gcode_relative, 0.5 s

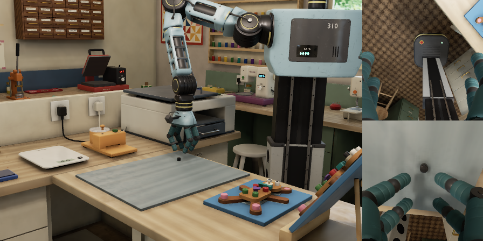R 133 -450 53, 1 0 -100, -61 -80 -1, 28, tips 18 -22 131, 19 22 131, -19 21 131, -19 -21 131. L 396 111 400, 0 0 -100, 0 -100 0, 112, tips 19 66 131, 19 -66 131, -19 -66 131, -19 66 131. Base. Camera 1587 -415 455, -98 -3 -21, -3 100 2

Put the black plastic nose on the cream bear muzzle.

T1 G91 G1 X0.0 Y0.1 Z-2.6 A0.0 B0.0 C0.0 S27.1
T1 M100 (thumb) 0.0 1.2 0.2
